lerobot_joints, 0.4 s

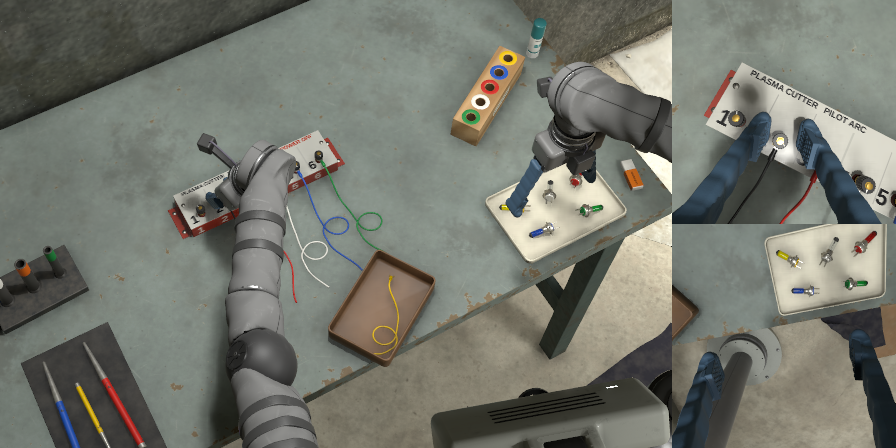R joints 91 68 -81 110 137 -124 86, 470 -370 234, 0 0 -100, 0 -100 0, 124. L joints 69 -6 -54 30 46 -82 78, 804 74 61, 48 18 -86, 34 -94 0, 27. Camera -113 305 1624, 43 -21 -88, -45 -89 0
{"right_j1.pos": 91.2, "right_j2.pos": 67.7, "right_j3.pos": -80.5, "right_j4.pos": 109.9, "right_j5.pos": 137.3, "right_j6.pos": -124.0, "right_j7.pos": 85.9, "right_grip.pos": 100, "left_j1.pos": 69.0, "left_j2.pos": -6.4, "left_j3.pos": -54.3, "left_j4.pos": 29.7, "left_j5.pos": 46.0, "left_j6.pos": -82.2, "left_j7.pos": 78.3, "left_grip.pos": 22}

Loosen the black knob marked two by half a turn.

{"right_j1.pos": 91.2, "right_j2.pos": 67.7, "right_j3.pos": -80.5, "right_j4.pos": 109.9, "right_j5.pos": 137.3, "right_j6.pos": -124.0, "right_j7.pos": 85.9, "right_grip.pos": 100, "left_j1.pos": 64.6, "left_j2.pos": 6.3, "left_j3.pos": -52.8, "left_j4.pos": 45.0, "left_j5.pos": 63.7, "left_j6.pos": -73.8, "left_j7.pos": 30.7, "left_grip.pos": 22}
